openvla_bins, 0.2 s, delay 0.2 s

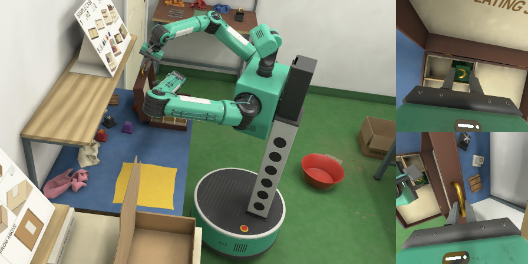R -280 -335 1983, -47 69 56, -88 -40 -24, 16. L -203 -121 2050, -46 69 57, 6 -61 79, 33. Base. Camera 2007, 13 -78 -61

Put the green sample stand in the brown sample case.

128 128 128 128 128 128 37 128 128 128 128 128 128 109 128 128 128
